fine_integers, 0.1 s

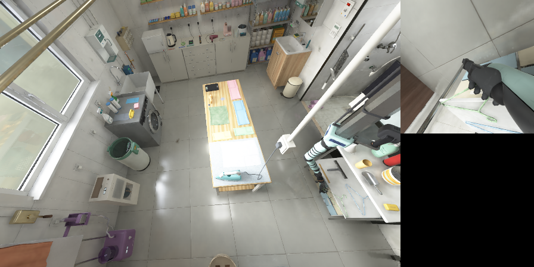R 408 -117 366, 88 -46 12, 11 -6 -99, 0, tips 61 98 79, 23 70 98, 5 73 104, -13 68 99, -32 62 86. Base. Camera -437 -1141 2382, -42 33 -84, 77 62 -14
40830,-11741,36647,-8777,14387,-16266,0,6071,9775,7897,2337,7035,9793,500,7313,10393,-1316,6831,9887,-3158,6163,8587,0,0,0

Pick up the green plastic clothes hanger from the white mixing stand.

41230,-11870,36477,-9141,14937,-15849,0,5734,9868,7849,2338,6647,9502,500,6813,10098,-1317,6446,9597,-3059,5872,8393,-3,4,0
